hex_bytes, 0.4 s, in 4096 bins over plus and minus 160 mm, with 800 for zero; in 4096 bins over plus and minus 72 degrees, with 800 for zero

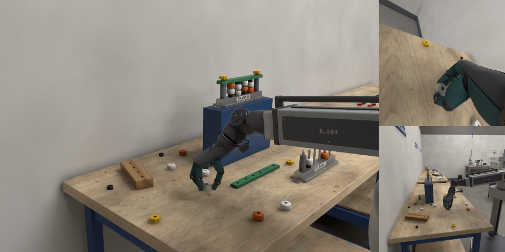R 53 481 1035, 0 100 0, -100 0 -6, 26, tips 15 25 122, 21 65 123, 4 67 123, -12 60 119, -28 62 108. Base. Camera 526, 0 27 96, 100 0 0

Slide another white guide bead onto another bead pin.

59E4216BD7FE803886E2A80F81E7F48077F07FF8007ED7FB800800800800800800800800800
